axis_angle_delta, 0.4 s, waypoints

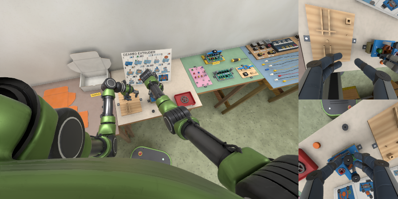R 549 67 118, 0 3 -100, -3 100 3, 27, tips 0 -23 146, 12 22 147, -12 22 147. L 492 232 137, 11 -22 -97, 43 -87 24, 29, tips 0 24 145, 12 -23 146, -12 -23 146. Base. Head 13 63. Camera 95 16 962, 44 10 -89, 22 -98 0

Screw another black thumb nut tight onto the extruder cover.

right position: 0.0 0.0 0.0; rotation: 0.00 -0.01 1.00 58.4; gripper: 2.7; thumb: 0.0 0.0 0.0; index: 0.0 0.0 0.0; middle: 0.0 0.0 0.0
left position: 0.0 0.0 0.0; gripper: 2.9; thumb: 0.0 0.0 0.0; index: 0.0 0.0 0.0; middle: 0.0 0.0 0.0
base: 0.0 0.0 0.0
